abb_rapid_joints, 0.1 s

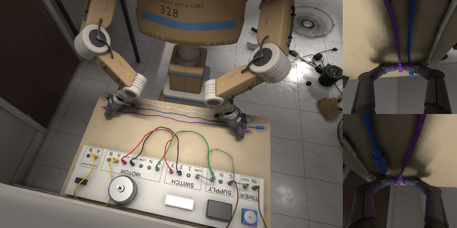R joints 82 2 -137 80 -79 -9 171, 355 -333 2, 3 -62 -79, 100 5 0, 9, tips 0 -14 130, 0 12 131. L joints 82 3 -134 85 -79 -12 171, 352 309 1, 8 56 -83, -99 13 0, 9, tips 0 14 130, 0 -12 131. Torso joints 584. Base. Camera 764 99 890, -44 -12 -89, -20 98 -4
T_ROB_R: MoveAbsJ [81.6,2.3,-137.1,80.0,-79.5,-8.6,171.5], vmax, fine, tool0;
T_ROB_R: g_MoveTo 9.4;
T_ROB_R: Set_thumb [0.0,-14.0,130.0];
T_ROB_R: Set_index [0.0,12.0,130.8];
T_ROB_L: MoveAbsJ [82.5,3.3,-134.4,85.5,-78.7,-12.0,171.2], vmax, fine, tool0;
T_ROB_L: g_MoveTo 9.4;
T_ROB_L: Set_thumb [0.0,14.2,129.7];
T_ROB_L: Set_index [0.0,-11.8,130.6];
Set_torso [583.8];
Set_base [0.0,0.0,0.0];

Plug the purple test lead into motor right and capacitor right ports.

T_ROB_R: MoveAbsJ [81.5,2.3,-137.1,79.9,-79.4,-8.6,171.4], vmax, fine, tool0;
T_ROB_R: g_MoveTo 0.0;
T_ROB_R: Set_thumb [0.0,-5.0,123.0];
T_ROB_R: Set_index [0.0,-4.1,119.8];
T_ROB_L: MoveAbsJ [82.3,3.2,-134.5,85.2,-78.5,-12.2,171.2], vmax, fine, tool0;
T_ROB_L: g_MoveTo 0.0;
T_ROB_L: Set_thumb [0.0,4.2,123.7];
T_ROB_L: Set_index [0.0,5.2,120.6];
Set_base [0.0,-0.1,0.0];
